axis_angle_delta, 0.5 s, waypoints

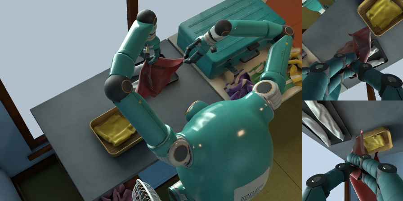R 407 -98 1106, 23 58 -78, -93 38 1, 0, tips 0 -2 145, 12 0 145, -12 5 148. L 408 93 1232, -4 -6 -100, 62 78 -7, 0, tips 0 5 145, 12 -2 148, -12 -3 146. Base. Camera -393 620 2466, 43 -29 -85, -53 -85 2

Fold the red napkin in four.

right position: -0.8 -0.7 0.7; rotation: -0.71 0.37 0.60 3.7; thumb: 0.0 2.5 -1.6; index: 0.0 -1.6 -0.9; middle: 0.0 -2.3 -1.3
left position: -0.8 -0.1 -0.4; rotation: 0.00 0.00 -1.00 4.2; thumb: 0.0 -2.4 -1.5; index: 0.0 2.3 -1.3; middle: 0.0 1.9 -1.0
base: 0.0 0.0 0.0
